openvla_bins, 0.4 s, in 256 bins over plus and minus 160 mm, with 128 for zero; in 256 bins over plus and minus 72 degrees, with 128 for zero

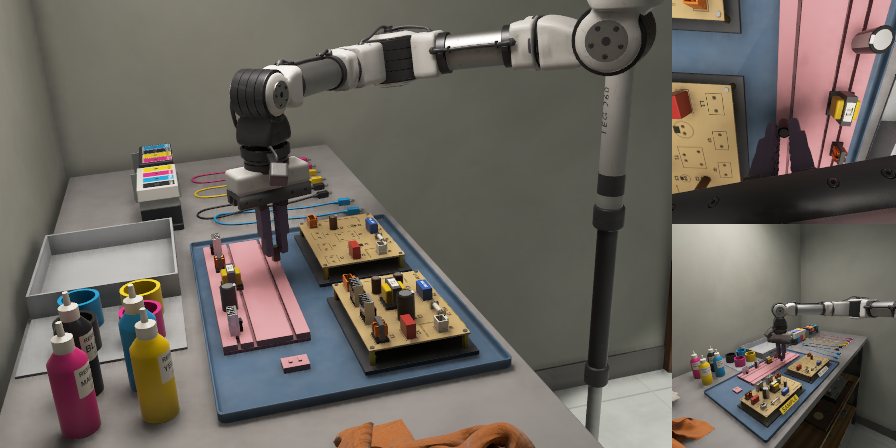R -89 31 1141, 6 93 36, -87 23 -44, 12. Base. Camera 490, -7 -93 -36

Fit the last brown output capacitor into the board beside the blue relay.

154 102 151 123 54 99 21 128 128 128
